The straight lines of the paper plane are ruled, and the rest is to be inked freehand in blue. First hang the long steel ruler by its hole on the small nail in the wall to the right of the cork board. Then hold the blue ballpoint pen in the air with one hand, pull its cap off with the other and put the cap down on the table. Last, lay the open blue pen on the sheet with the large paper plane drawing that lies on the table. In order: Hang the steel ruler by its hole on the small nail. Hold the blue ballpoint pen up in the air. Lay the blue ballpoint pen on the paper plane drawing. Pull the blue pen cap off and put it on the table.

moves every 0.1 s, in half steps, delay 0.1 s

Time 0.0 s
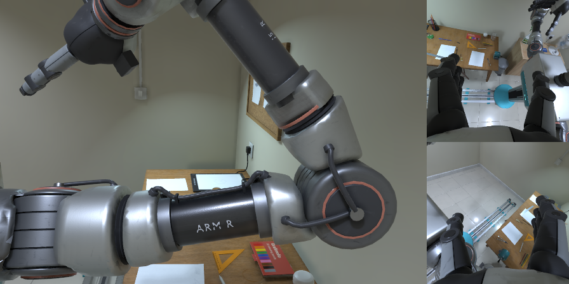C515 R448507376440546565558469575126t500425645i523574647m500574647r477574647e541540342 L359494423583556498509484402126t500576645i523426647m500426647r477426647e269531401

hold
B501500499
B503500496
B506500492
B510500488
B514500485
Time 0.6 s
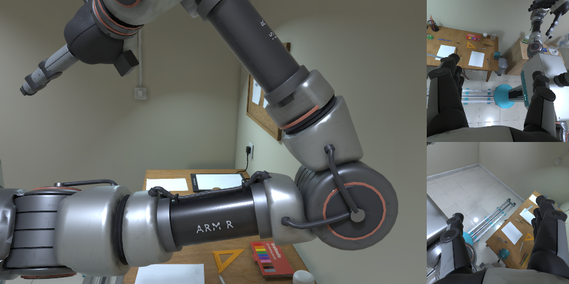C515 R448507377441546566559469574126t500425645i523574647m500574647r477574647e541540342 L360494425583556497507484402126t500576645i523426647m500426647r477426647e271531406

B517500481
B520501477
B524501473
B528501470
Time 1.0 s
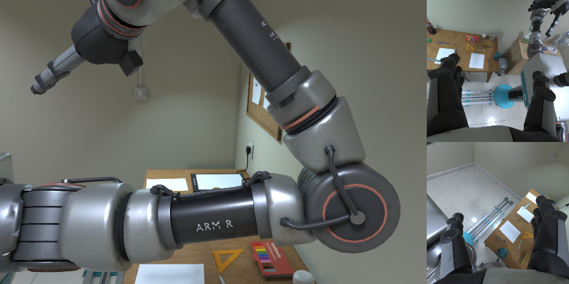C515 R450507380445546569563469571126t500425645i523574647m500574647r477574647e541540340 L365494433583556492502484401126t500576645i523426647m500426647r477426647e274531418

B531503467
B534504463
B538505460
B542507457
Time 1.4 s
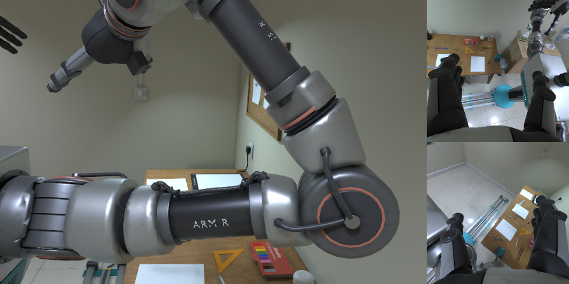C515 R454507387452546574570469565126t500425645i523574647m500574647r477574647e539540338 L374494447581556484492484402126t500576645i523426647m500426647r477426647e282531441

B545509454
B548511452
B552514449
B555517447
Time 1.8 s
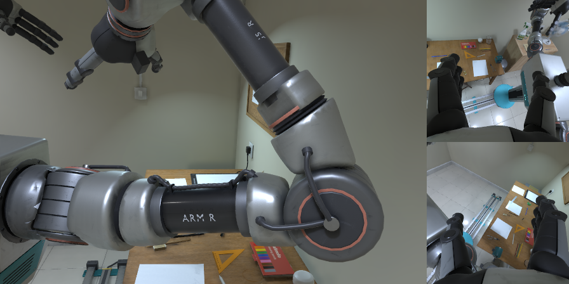C515 R457507396462546580578469554126t500425645i523574647m500574647r477574647e535540336 L386494467578556473478484404126t500576645i523426647m500426647r477426647e294530474

B557520445
B558524443
B560527441
B561531440
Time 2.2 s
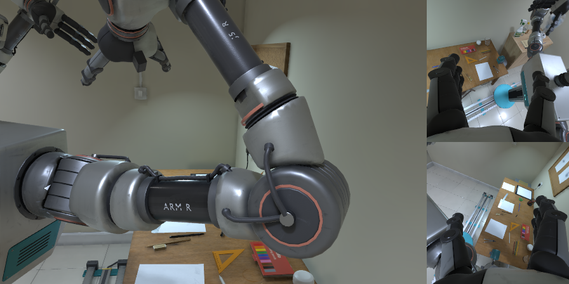C515 R458507409476546585586469541126t500425645i523574647m500574647r477574647e525540337 L400494491573556460463484409126t500576645i523426647m500426647r477426647e311530513

B561535439
B562538438
B561542437
B559546436
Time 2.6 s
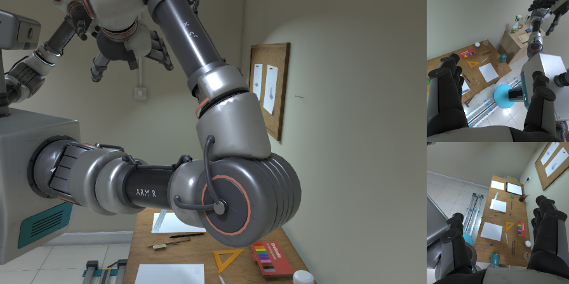C515 R457507426495546588593469522126t500425645i523574647m500574647r477574647e505540343 L417494519563556446444484418126t500576645i523426647m500426647r477426647e337530564

B557549436
B555551437
B552553437
B549556437
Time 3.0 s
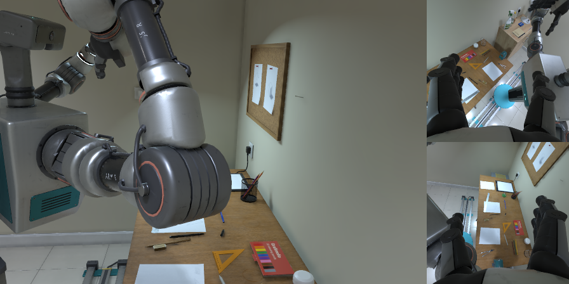C515 R452507443512546588595469503126t500425645i523574647m500574647r477574647e482540351 L431494541551556435430484431126t500576645i523426647m500426647r477426647e360530601

B545557437
B541557439
B537557440
B534557441
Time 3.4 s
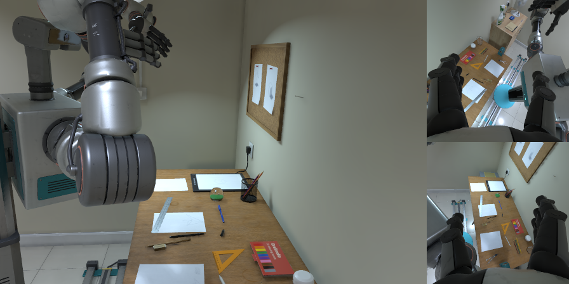C515 R445507457526546585594469488126t500425645i523574647m500574647r477574647e463540360 L441494557540556427419484443126t500576645i523426647m500426647r477426647e377531624

B530556443
B525555445
B522552447
B519550449
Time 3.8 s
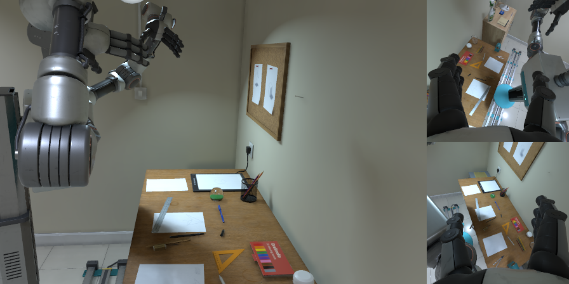C515 R436507471540546579591469471126t500425645i523574647m500574647r477574647e436540372 L450494571526556421411483458126t500576645i523426647m500426647r477426647e398531647

B515547451
B513544454
B510541457
B508538460
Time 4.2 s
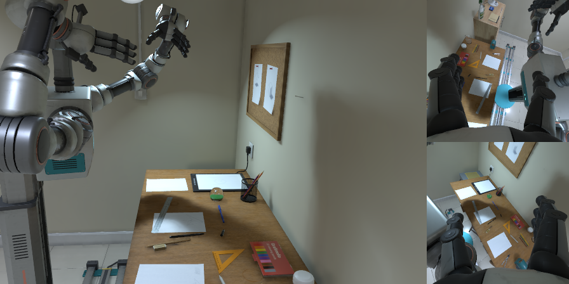C515 R426507483553546571585469457126t500425645i523574647m500574647r477574647e407540387 L455494579513556418405484474126t500576645i523426647m500426647r477426647e419531665

B506535463
B504531466
B504527470
B502524473
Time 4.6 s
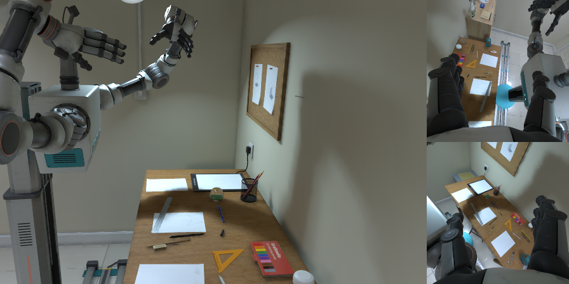C515 R419507490560546565580469449126t500425645i523574647m500574647r477574647e393540395 L458494583505556417403484483126t500576645i523426647m500426647r477426647e429531670

B501521477
B501517480
B500513484
B500510488
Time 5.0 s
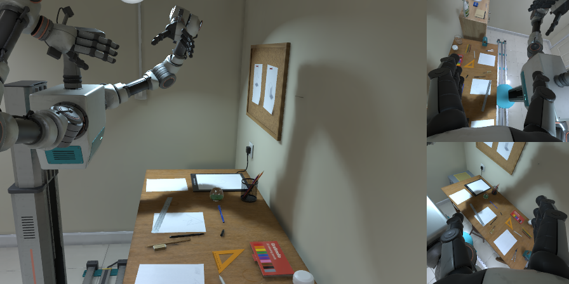C515 R413507496565546560576469442126t500425645i523574647m500574647r477574647e379540403 L459494585498556417402484491126t500576645i523426647m500426647r477426647e437531674

B501507492
B500503496
hold
hold
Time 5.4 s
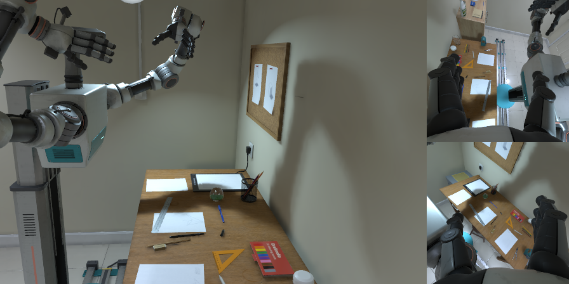C515 R411507497566547559575469441126t500425645i523574647m500574647r477574647e376540404 L459494585497556417402484493126t500576645i523426647m500426647r477426647e439531675

hold
hold
hold
hold
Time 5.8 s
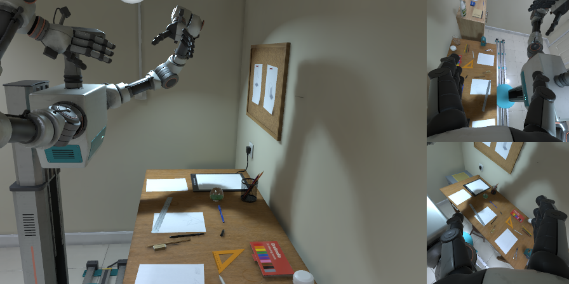C515 R411507496566546559575469441126t500425645i523574647m500574647r477574647e376540404 L459494584497556417402484493126t500576645i523426647m500426647r477426647e439531675

hold
hold
hold
hold
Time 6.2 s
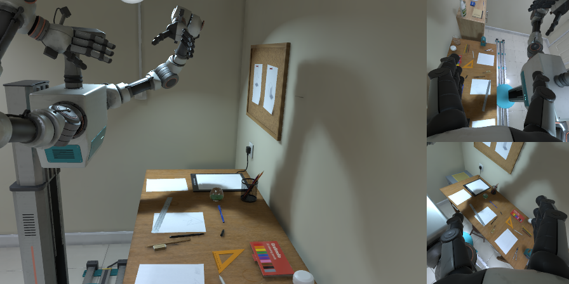C515 R411507496566546559575469441126t500425645i523574647m500574647r477574647e376540404 L459494585497556417402484493126t500576645i523426647m500426647r477426647e439531675

Ri500502499r500502499
Ri500510496r500510496
Ri500517491r500517491
Ri500515492r500515492
Ri500516490r500516490
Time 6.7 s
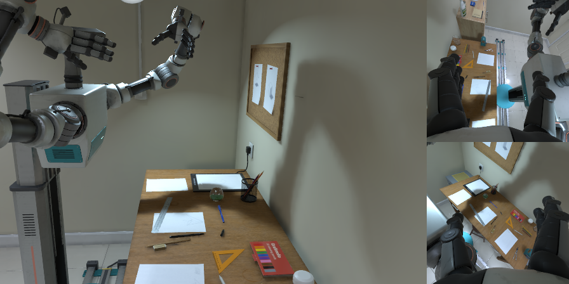C515 R411507497566546559575469441126t500425645i523586641m500574647r477586641e376540404 L459494585497556417402484493126t500576645i523426647m500426647r477426647e439531675

Ri500515489r500515489
hold
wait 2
Li500498499r500498499
Li500491496r500491496
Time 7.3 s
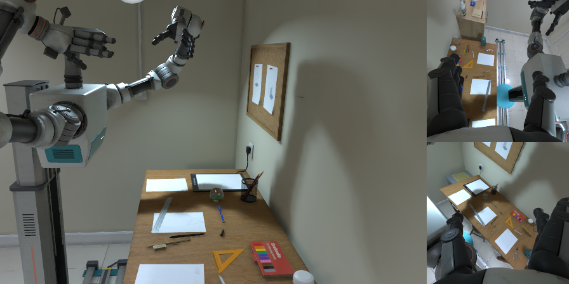C515 R411507497566546559575469441126t500424645i523601631m500574647r477601631e376540404 L459494585497556417402484493126t500576645i523426647m500426647r477426647e439531675

Li500483491r500483491
Li500481489r500481489
Li500481487r500481487
Li500486490r500486490
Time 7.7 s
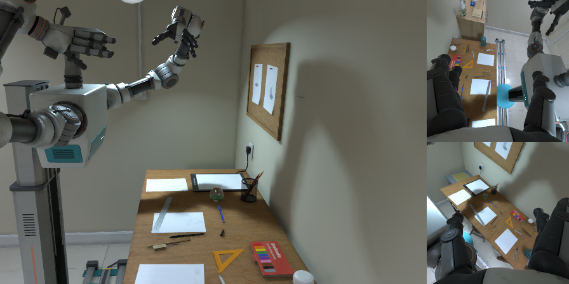C515 R411507497566546559575469441126t500424645i523601631m500574647r477601631e376540404 L459494585497556417402484493126t500576645i523411639m500426647r477411639e439531675

Li500492494r500492494
hold
hold
R500502502t500505500m500495500 Lt500494500m500506500
R502504502t500511500m500489500 Lt500489500m500511500
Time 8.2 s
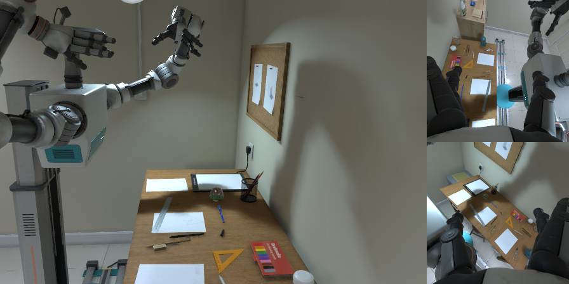C515 R411507497566546559575469441126t500425645i523601631m500573647r477601631e376540404 L459494585497556417402484493126t500575645i523397629m500426647r477397629e439531675

Rt500511500m500489500 Lt500489500m500512500
R500502500t500510499m500490499 Lt500490499m500511499
Rt500508499m500489499 Lt500492500m500511500
Rt500507500m500489500 Lt500494500m500512500
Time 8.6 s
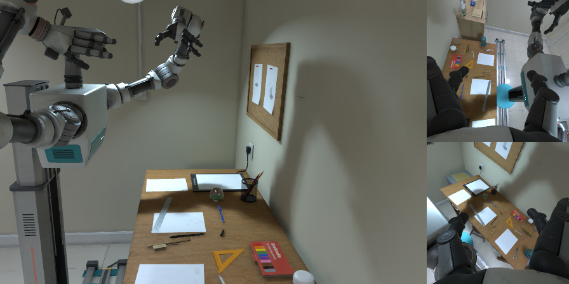C515 R412508497566546559575469441107t500436645i523601631m500561647r477601631e377541404 L459494585497556417402484493106t500564645i523397629m500440647r477397629e439531675

Rt500506500m500488500 Lt500494500m500512500
R504500500502500502500t500507500m500487500 Lt500493499m500512496
R512502497506502506500t500508500m500488500 Lt500492499m500512491
R524504493513506513500t500508500m500488500 Lt500492499m500513485
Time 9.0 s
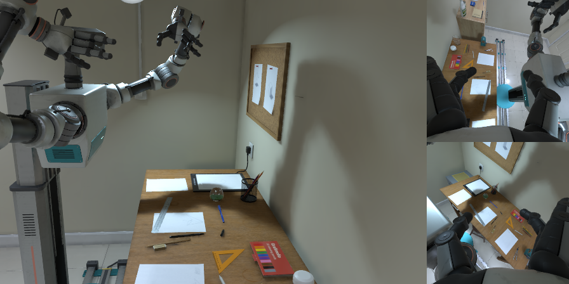C515 R412508497566546559575470441085t500444645i523601631m500546647r477601631e377541404 L459494585497556417402484493084t500556645i523397629m500455646r477397629e439531675

R537508488519510521500t500509500m500488500 Lt500491499m500512488
R551512486525514527500t500509500m500488500 Lt500491496m500511493
R565518487532518535500t500509500m500488500 Lt500490492m500510498
R578526490536520544500t500509500m500488500 Lt500490489m500506499
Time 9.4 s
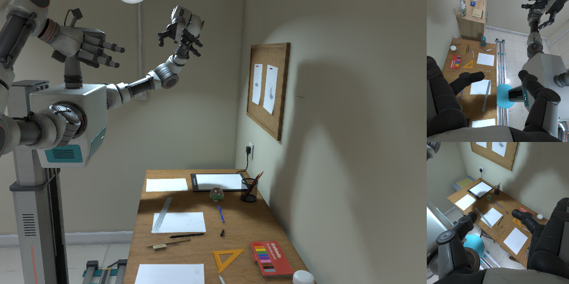C515 R419510495563548562573490433061t500453645i523601631m500532647r477601631e383544403 L459494585497556417402484493058t500546644i523397629m500471631r477397629e439531675

R588536494538522550500t500510500m500495500 Lt500488488m500505500
R596548501541526556500t500511500m500495500e562544505 Lt500490491m500503500
R603562511539528564500t500512500e575544510 Lt500492495e500500500
R605576525537530570500t500512500e583546518 Lt500494499
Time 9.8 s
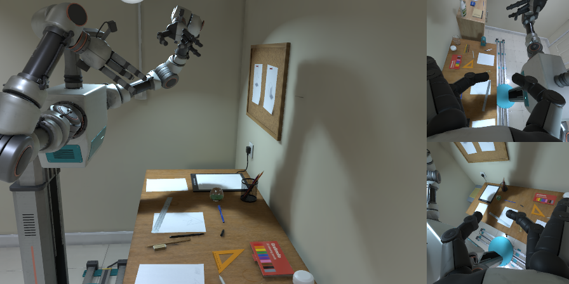C515 R438517494555551566556536426041t500463645i523601631m500522647r477601631e396553404 L459494585497556417402484493036t500532630i523397629m500478631r477397629e439530675

R604590541534534574500t500506500e591544526 Lt500494500
R601606557528536579500t500510497i500500499m500485495r500500499e596546533 Lt500495500m500502499
R590620574520536581500t500503499i500502498m500499500r500502498e598542543 Lt500492498i500502502m500509496r500502502
R576632588514538581500t500505499i500502498m500497499r500502498 Lt500497500i500500499m500499500r500500499
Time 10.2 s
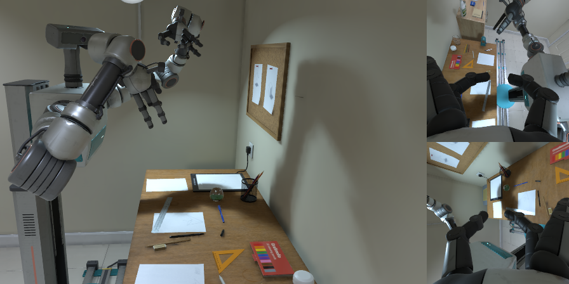C515 R460537502539560570507574433025t500474645i523600631m500517646r477600631e416563409 L459494585497556417402484493028t500525629i523397629m500479631r477397629e439530675

R559640601506540578500t500502501i500504496m500507502r500504496 Lm500497501
R539650608496542574500e593534568 Lt500501501
R519654611487542571500e588524574 Li500498498r500498498
R499654608481542563500e582524578 Li500498498r500498498
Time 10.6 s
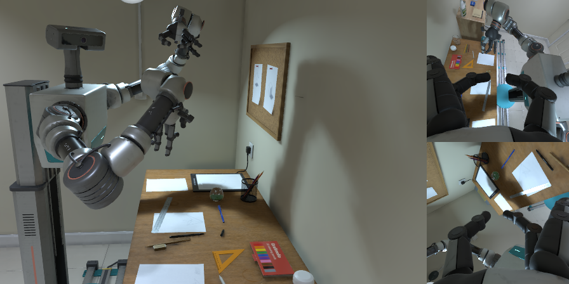C515 R473568523518574564445562444022t500478645i523599632m500518646r477599632e437572422 L459494585497556417402484493025t500522629i523401632m500480630r477401632e439530675

R481654601475542555500e576522582
R468650590468542546500e572518591
R460644576466540538500e564510591 Li500498498r500498498
R453636560465538528500e554504588
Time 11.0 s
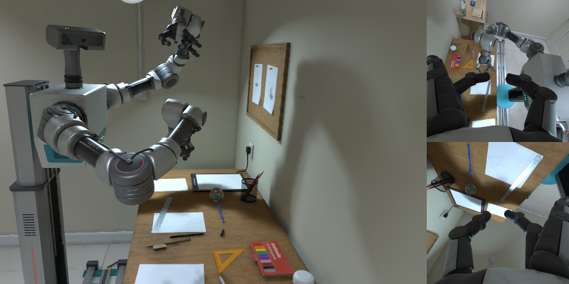C515 R470602545501588547411522460024t500478645i523599632m500519646r477599632e454577441 L459494585497556417402484493026t500522629i523402633m500479630r477402633e439530675

R450626544465536518500e546504582
R451614530467532512500e538504576 Li500497498r500497498
R457602516470530505500e529504571
R462588508472526501500e525500565 Li500496497r500496497
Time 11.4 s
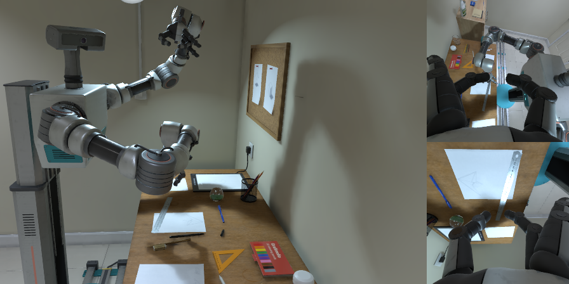C515 R459630555495597523402499483024t500478645i523599632m500519646r477599632e464579458 L459494585497556417402484493026t500523629i523403634m500479630r477403634e439530675

R470574499476522499500e521496557 Li500495496r500495496
R476560495480518497500e516494547
R482548495486514495500e512496537
R488534495490510494500e507498528
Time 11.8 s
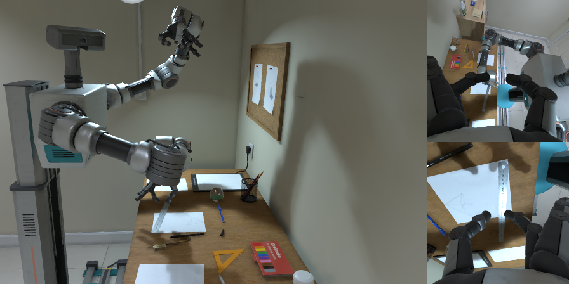C515 R452647555498600506400498500024t500478645i523599632m500519646r477599632e469578471 L459494585497556417402484493026t500523629i523398630m500479630r477398630e439531675

R492520494494506496500e503500520
R496508498
R500502500
hold
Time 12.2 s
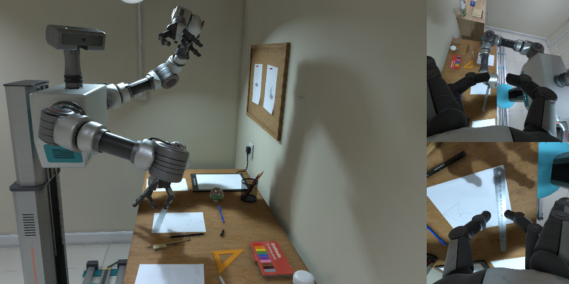C515 R450652554502600500400501505024t500478645i523599632m500519646r477599632e470578475 L459494585497556417402484493026t500523629i523397629m500479630r477397629e439530675

R500500500
hold
R499504512498500500500
R500512534
R501520558
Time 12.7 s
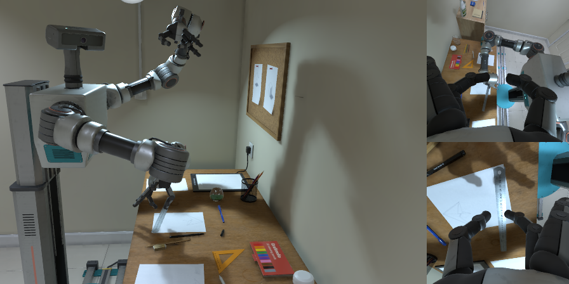C515 R450653556501600500400501505024t500478645i523599632m500519646r477599632e470579479 L459494584497556417402484493026t500523629i523397629m500479630r477397629e439530675

R500526574
R500530582
R500530586502502500500
R498530582
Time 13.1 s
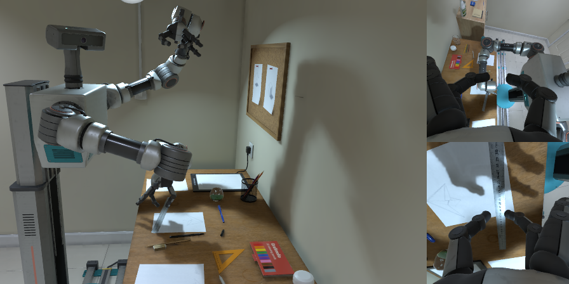C515 R450658570501600499400501505024t500478645i523599632m500519646r477599632e471584491 L459494585497556417402484493026t500523629i523397629m500479630r477397629e439530675

R498530576
R499530558
R500532532e492512532
R500526510
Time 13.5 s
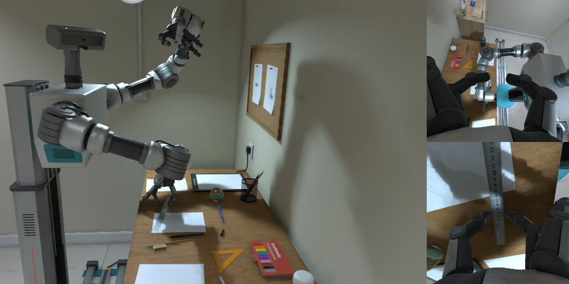C515 R450665586501600499400501506024t500478645i523599632m500519646r477599632e468589507 L459494585497556417402484493026t500523629i523397629m500479630r477397629e439530675

R500512502
hold
R500500500
hold
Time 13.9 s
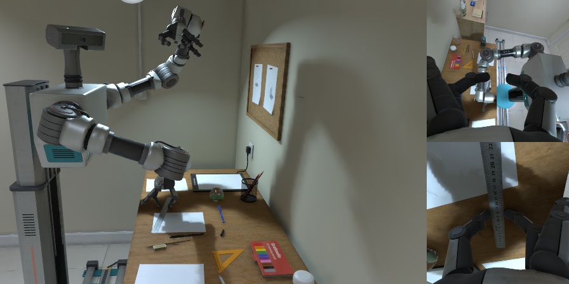C515 R450668587501600500400501506024t500478645i523599632m500519646r477599632e468590509 L459494585497556417402484493026t500523629i523397629m500479630r477397629e439530675

R500502500
R500506500
R500508500
R500500500
